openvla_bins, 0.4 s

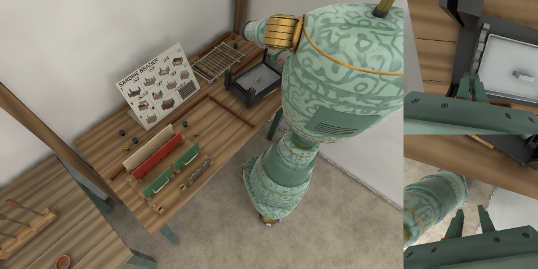R 540 -231 1299, 3 52 85, 24 -83 50, 31. L 430 -433 1441, 4 51 86, -79 54 -29, 8. Base. Camera 1912, -4 -52 -85

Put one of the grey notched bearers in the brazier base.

128 128 128 128 128 128 71 123 130 132 127 129 128 1 128 128 128
